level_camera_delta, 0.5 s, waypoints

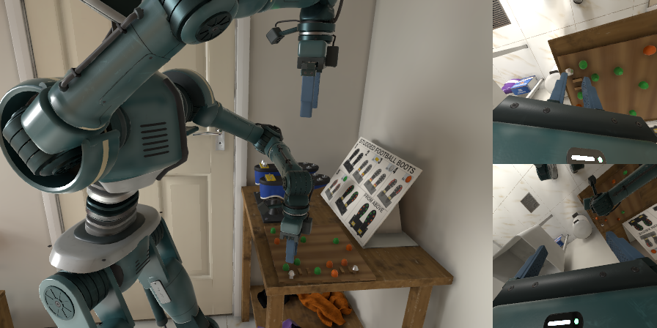R 128 96 655, 0 100 0, 28 0 96, 110. L 133 512 763, -1 100 0, 35 1 94, 28. Base. Camera 583, 1 32 95, 100 -2 0

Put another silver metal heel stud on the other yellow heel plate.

R500500501 L501512491500495500500 B500500500
